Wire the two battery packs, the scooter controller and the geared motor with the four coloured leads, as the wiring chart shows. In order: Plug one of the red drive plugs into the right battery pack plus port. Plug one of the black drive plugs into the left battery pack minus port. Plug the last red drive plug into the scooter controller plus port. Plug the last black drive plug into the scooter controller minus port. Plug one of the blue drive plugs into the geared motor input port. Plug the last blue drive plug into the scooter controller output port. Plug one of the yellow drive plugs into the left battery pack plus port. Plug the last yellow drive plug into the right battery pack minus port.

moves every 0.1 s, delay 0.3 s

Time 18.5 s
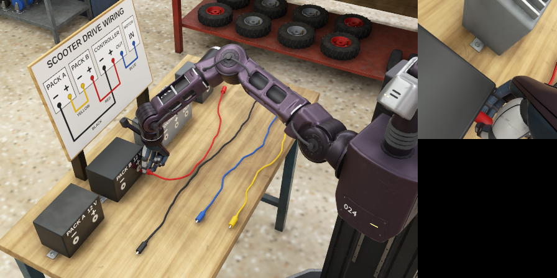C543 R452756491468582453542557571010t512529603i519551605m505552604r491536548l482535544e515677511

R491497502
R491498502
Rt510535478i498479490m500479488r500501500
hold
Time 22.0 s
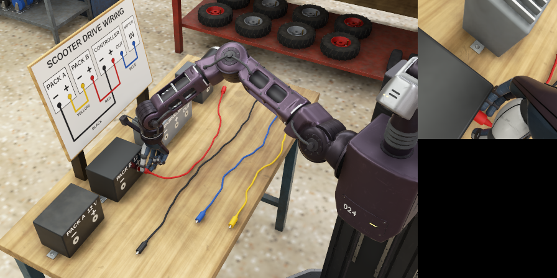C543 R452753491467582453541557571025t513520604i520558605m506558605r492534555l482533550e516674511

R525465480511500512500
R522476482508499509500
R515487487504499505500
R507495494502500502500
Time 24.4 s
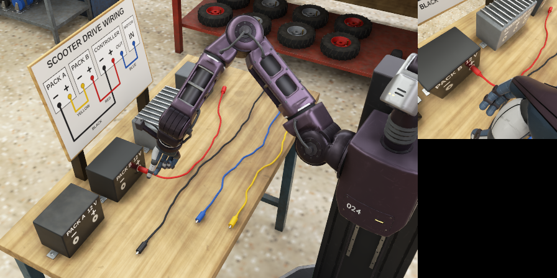C543 R461729461457581459515551585027t513520604i520559605m506559605r492534555l482533550e518649497

B489485582
B489486579
B489487574
B490487568
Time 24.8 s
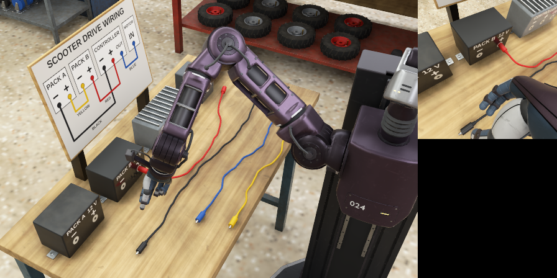C543 R459729435467581451495551586027t513520604i520559605m506559605r492534555l482533550e506649483

B492489561
B493491552
B494493542
B495494530
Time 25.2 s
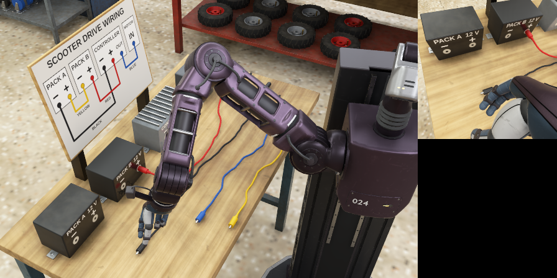C543 R462729409479581445477550583027t513520604i520559605m506559605r492534555l482533550e498649467

B497496518
hold
hold
hold
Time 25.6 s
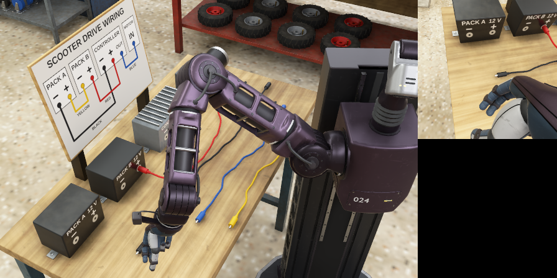C543 R467729395486581443466550580027t513520604i520559605m506559605r492534555l482533550e495649457

hold
hold
R500500501
R497503507503496502500
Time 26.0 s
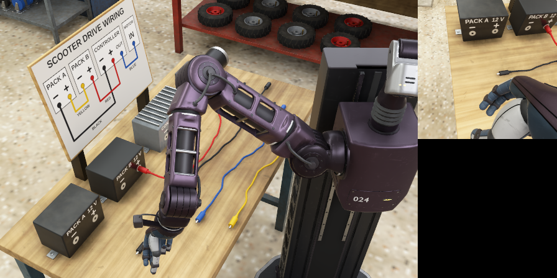C543 R467729394487581443466551579027t513520604i520559605m506559605r492534555l482533550e495649456

R491510520509489505500e499502505
R484518536517480508500e499504510
R481524551524471510500e499506514
R482526559529467509500e499506516
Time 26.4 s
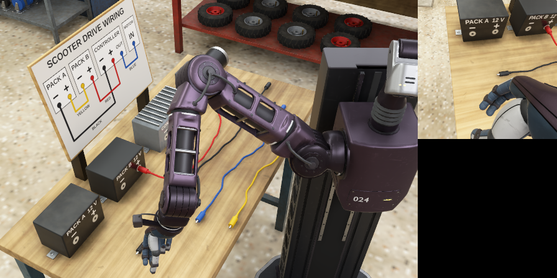C543 R467730395487581443464549579027t513520604i520559605m506559605r492534555l482533550e495648456

R487525561531466506500e499506516
R493521553528470503500e500506513
R497515539521478501500e500505510
R500509523513487501500e499503506
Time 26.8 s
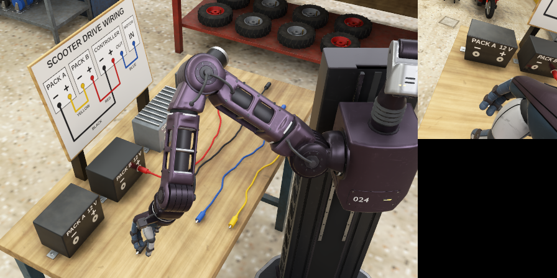C543 R460739414493594466432521571027t513520604i520559605m506559605r492534555l482533550e495650461

hold
hold
hold
R501500499500500500500
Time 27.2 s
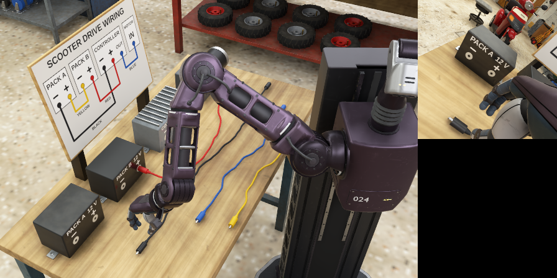C543 R457746432497600494412501548027t513520604i520559605m506559605r492534555l482533550e495652466

hold
R499506498500501500500
R496514497500502500500
R495523497500502500500
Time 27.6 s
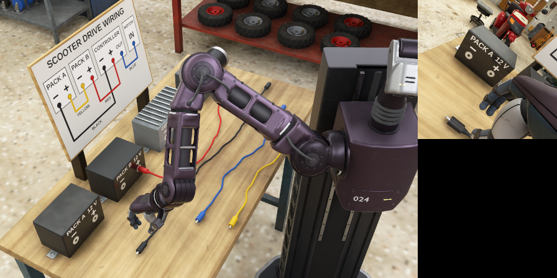C543 R457746432497600495412500547027t513520604i520559605m506559605r492534555l482533550e495652466

R496529497500502500500
R498530497
R500527499
R501520499
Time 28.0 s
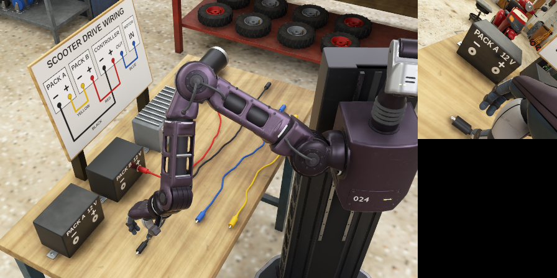C543 R456753431497600494413500549027t513520604i520559605m506559605r492534555l482533550e492656464

R501514500
R501508500
hold
Rt500501500
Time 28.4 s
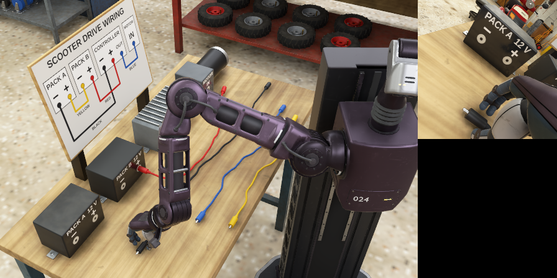C543 R455763431497600495413500550027t513520604i520559605m506559605r492534555l482533550e487664460

Rm499500501
hold
R501501499t500502500m500501501
R501500498t500506499i499497500m500499500l501500499
R501500498t501511498i499495499m500496499r500500497l501500498
Rt501512497i499494499m500495499
Ri500495499m500495499l501500498
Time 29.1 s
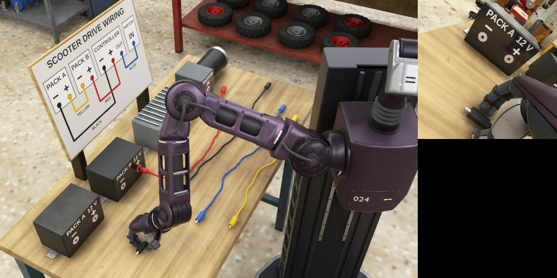C543 R455764431497600495413500550026t513520604i520559605m505558605r492534555l482533550e486666459

R501499499t500506498i500496499m500496499r500500498l501500498
Ri500495499r500500498
Rt500506499i499495499r500500498l500500498
Rr500500498l500500498
